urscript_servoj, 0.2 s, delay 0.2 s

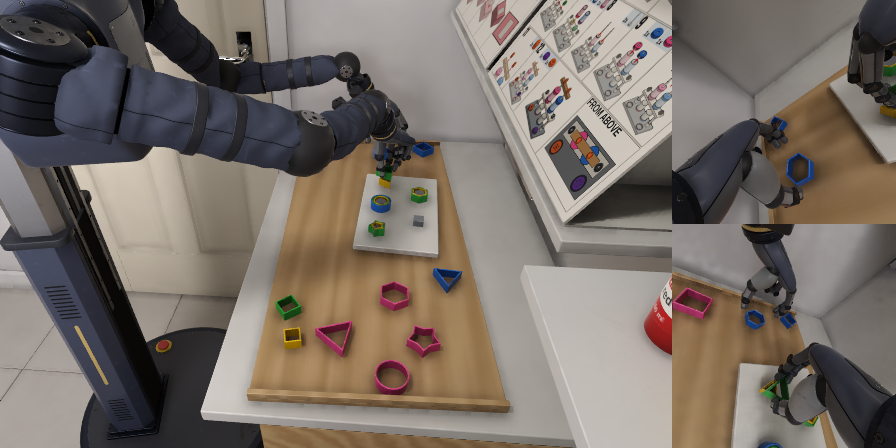R joints 65 -8 -89 52 52 -45 26, 583 185 77, -1 0 -100, 72 70 -1, 24, tips 14 24 124, 24 61 126, 6 65 125, -10 42 56, -22 42 51. L joints 24 35 -15 80 37 -60 1, 611 360 63, 0 0 -100, -100 9 0, 67, tips 15 -6 124, 24 -88 125, 7 -87 125, -10 -40 66, -21 -39 60. Torso joints 757. Base. Camera 336 -756 660, 10 78 -62, 99 -13 0
servoj([1.1323, -0.1426, -1.5479, 0.9121, 0.9057, -0.7796, 0.4487]) # right
rq_move(192) # right
set_thumb([0.014, 0.024, 0.124]) # right
set_index([0.024, 0.061, 0.126]) # right
set_middle([0.006, 0.065, 0.125]) # right
set_ring([-0.010, 0.042, 0.056]) # right
set_little([-0.022, 0.042, 0.051]) # right
servoj([0.4162, 0.6025, -0.2570, 1.4027, 0.6450, -1.0524, 0.0212]) # left
rq_move(78) # left
set_thumb([0.015, -0.006, 0.124]) # left
set_index([0.024, -0.088, 0.125]) # left
set_middle([0.007, -0.087, 0.125]) # left
set_ring([-0.010, -0.040, 0.066]) # left
set_little([-0.021, -0.039, 0.060]) # left
set_torso([0.757])
set_base([0.000, 0.000, 0.0000])

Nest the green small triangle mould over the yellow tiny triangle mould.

servoj([1.1214, -0.1804, -1.5439, 0.8409, 0.9109, -0.7529, 0.4236]) # right
rq_move(232) # right
set_thumb([0.016, 0.036, 0.121]) # right
set_index([0.022, 0.054, 0.124]) # right
set_middle([0.006, 0.060, 0.123]) # right
set_little([-0.021, 0.041, 0.052]) # right
servoj([0.4163, 0.6026, -0.2567, 1.4021, 0.6463, -1.0522, 0.0204]) # left
set_index([0.024, -0.087, 0.125]) # left
set_middle([0.007, -0.088, 0.125]) # left
set_little([-0.022, -0.039, 0.059]) # left
set_base([0.000, 0.000, 0.0006])
